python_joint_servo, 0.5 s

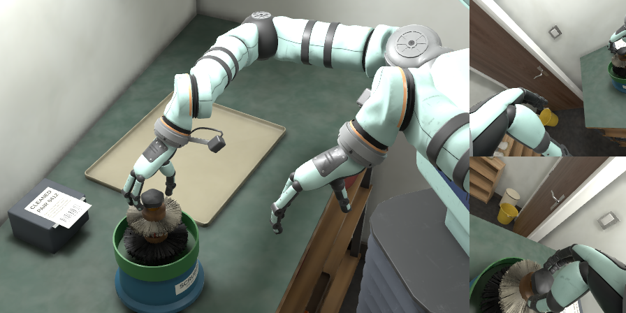R joints 71 59 -55 99 87 -82 63, 564 -186 230, -1 -1 -100, 96 27 -1, 47, tips 13 9 104, 18 69 105, 4 69 105. L joints 127 73 -82 120 126 -100 106, 407 136 445, 0 0 -100, -100 0 0, 81, tips 13 10 103, 18 -89 104, 3 -90 105. Torso joints 314. Base. Camera 721 784 1147, -23 -73 -64, -95 30 0
right.servo_j([1.231, 1.027, -0.957, 1.721, 1.518, -1.431, 1.098])
right.gripper.move(0.047)
right.move_thumb(0.013, 0.009, 0.104)
right.move_index(0.018, 0.069, 0.105)
right.move_middle(0.004, 0.069, 0.105)
left.servo_j([2.218, 1.267, -1.429, 2.087, 2.206, -1.750, 1.853])
left.gripper.move(0.081)
left.move_thumb(0.013, 0.010, 0.103)
left.move_index(0.018, -0.089, 0.104)
left.move_middle(0.003, -0.090, 0.105)
torso.move(0.314)
base.move(0.000, 0.000, 0.000)

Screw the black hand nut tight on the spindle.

right.servo_j([1.187, 0.908, -0.779, 1.312, 2.209, -1.556, -0.267])
right.gripper.move(0.038)
right.move_thumb(0.013, 0.014, 0.104)
right.move_index(0.018, 0.064, 0.105)
right.move_middle(0.004, 0.064, 0.105)
